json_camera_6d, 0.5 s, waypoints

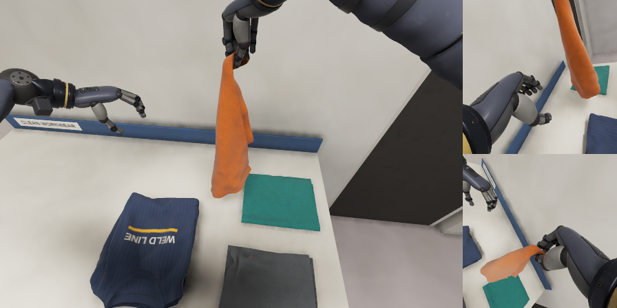R 12 -197 449, -2 63 78, -46 -70 55, 0, tips 17 44 122, 21 58 125, 4 55 123, -13 53 122, -28 55 109. L -282 -92 594, 36 56 74, -73 66 -15, 59, tips 15 -10 125, 21 -84 126, 4 -84 126, -13 -84 122, -27 -87 109. Base. Head 6 49. Camera 1600, 0 -66 -75
{"right": {"position": [0.012, -0.197, 0.449], "rotation": [-0.886, 0.351, -0.302, -0.463, -0.695, 0.550], "gripper": 0.000, "thumb": [0.017, 0.044, 0.122], "index": [0.021, 0.058, 0.125], "middle": [0.004, 0.055, 0.123], "ring": [-0.013, 0.053, 0.122], "little": [-0.028, 0.055, 0.109]}, "left": {"position": [-0.282, -0.092, 0.594], "rotation": [0.580, 0.491, -0.650, -0.732, 0.665, -0.151], "gripper": 0.059, "thumb": [0.015, -0.010, 0.125], "index": [0.021, -0.084, 0.126], "middle": [0.004, -0.084, 0.126], "ring": [-0.013, -0.084, 0.122], "little": [-0.027, -0.087, 0.109]}, "base": [0.000, 0.000, 0.000], "head": [0.099, 0.849]}

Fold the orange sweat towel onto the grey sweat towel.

{"right": {"position": [0.029, -0.173, 0.427], "rotation": [-0.689, 0.544, -0.479, -0.724, -0.550, 0.416], "gripper": 0.000, "thumb": [0.018, 0.060, 0.115], "index": [0.020, 0.045, 0.120], "middle": [0.004, 0.053, 0.122], "ring": [-0.013, 0.053, 0.122], "little": [-0.027, 0.055, 0.109]}, "left": {"position": [-0.259, -0.089, 0.594], "rotation": [0.555, 0.402, -0.728, -0.731, 0.653, -0.197], "gripper": 0.059, "thumb": [0.015, -0.010, 0.125], "index": [0.021, -0.084, 0.126], "middle": [0.004, -0.084, 0.126], "ring": [-0.013, -0.084, 0.122], "little": [-0.027, -0.087, 0.109]}, "base": [0.000, 0.000, 0.000], "head": [0.097, 0.850]}
